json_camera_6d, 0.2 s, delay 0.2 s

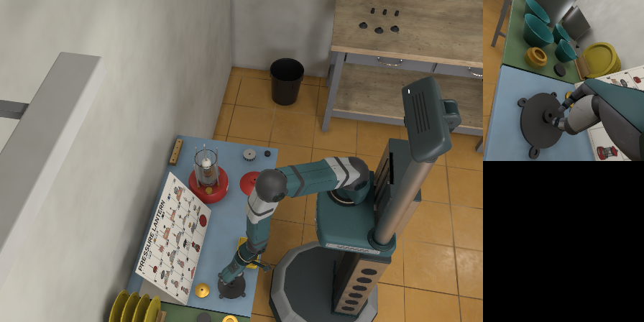R -44 458 1787, -8 48 87, -81 48 -34, 5, tips 15 32 124, 16 61 126, 6 43 74. Base. Camera 1763, 0 -58 -81
{"arm": {"position": [-0.044, 0.458, 1.787], "rotation": [0.586, 0.731, -0.350, -0.807, 0.484, -0.339], "gripper": 0.005, "thumb": [0.015, 0.032, 0.124], "index": [0.016, 0.061, 0.126], "middle": [0.006, 0.043, 0.074]}, "base": [0.000, 0.000, 0.000]}

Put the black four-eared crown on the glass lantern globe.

{"arm": {"position": [-0.040, 0.466, 1.791], "rotation": [0.592, 0.727, -0.348, -0.802, 0.489, -0.343], "gripper": 0.018, "thumb": [0.015, 0.023, 0.124], "index": [0.016, 0.070, 0.126], "middle": [0.006, 0.043, 0.073]}, "base": [0.000, 0.000, 0.000]}
